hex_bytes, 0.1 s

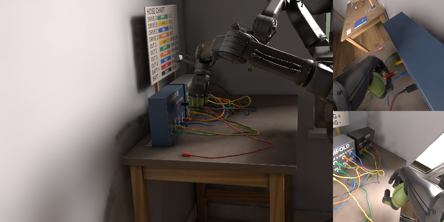R 314 283 1583, -22 97 7, 30 0 95, 9, tips 18 30 106, 18 64 108, 7 43 74, -10 40 66, -22 39 59. L 75 399 1492, -10 97 23, 26 -20 95, 1, tips 17 -35 106, 19 -56 108, 7 -45 63, -10 -43 56, -22 -42 51. Base. Camera 504, -2 26 97, 100 7 0

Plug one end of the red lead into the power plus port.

800800800800800800E7E80080080080080080080080080080080080080080080084A80E812800800800FFF800800800800800800800800800800800800800800800800800800
